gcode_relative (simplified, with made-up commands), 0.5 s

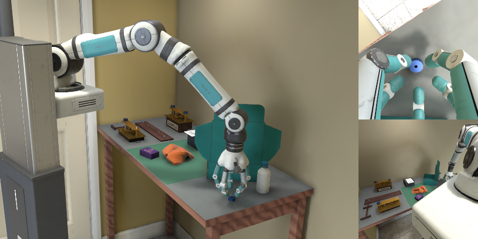R 352 -584 43, 0 1 -100, 18 98 0, 43, tips 0 -30 147, 28 -10 146, 17 24 147, -17 24 146, -28 -9 147. Camera -653 -1302 663, 69 67 -29, 70 -71 2

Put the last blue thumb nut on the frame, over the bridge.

G91 G1 X-0.3 Y1.1 Z-3.4 A0.0 B0.0 C0.0 S43.9
